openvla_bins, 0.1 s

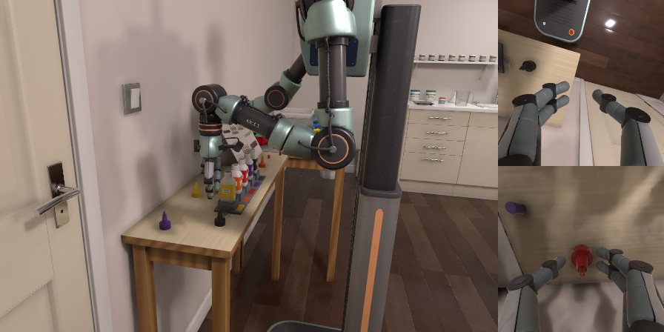R -172 26 1596, -5 96 29, -25 27 -93, 45, tips 0 -32 146, 12 30 147, -12 30 147. L -99 61 948, -2 96 28, -2 28 -96, 34, tips 0 26 145, 12 -25 146, -12 -25 146. Base. Camera 513, 2 -96 -28

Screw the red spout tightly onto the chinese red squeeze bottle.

128 131 129 128 128 128 90 128 128 128 128 128 128 128 128 128 128 128 128 128 128 128 69 128 128 128 128 128 128 128 128 128 128 128 128
